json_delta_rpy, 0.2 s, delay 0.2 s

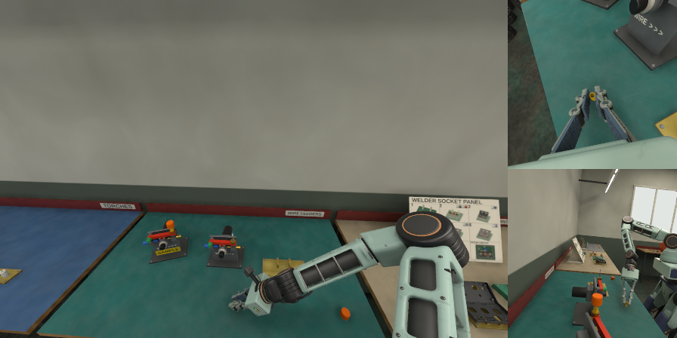R 343 289 41, 9 64 -77, 99 -14 0, 12. Base. Camera 10 153 770, 88 18 -44, 20 -98 0

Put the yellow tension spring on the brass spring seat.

{"arm": {"position": {"x": 21.4, "y": 5.9, "z": 34.7}, "rotation": {"roll": -0.1, "pitch": 0.0, "yaw": -1.9}, "grip": 0.06}}
